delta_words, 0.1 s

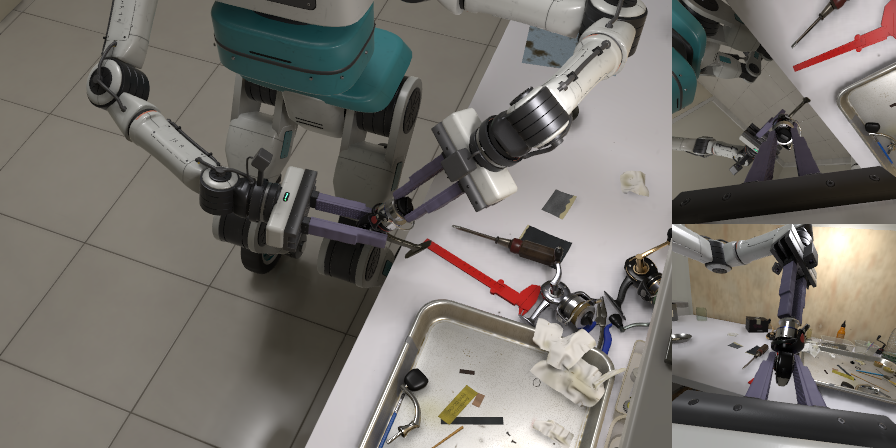R 19 1064 839, 96 13 -23, -23 0 -97, 31. L 61 991 828, -59 79 15, 43 47 -77, 27. Camera 1954, -4 78 62, 100 5 0

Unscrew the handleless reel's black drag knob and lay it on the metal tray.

R left 2 down 2 tipaway 0 close 31 L left 1 down 1 tipaway 0 close 26
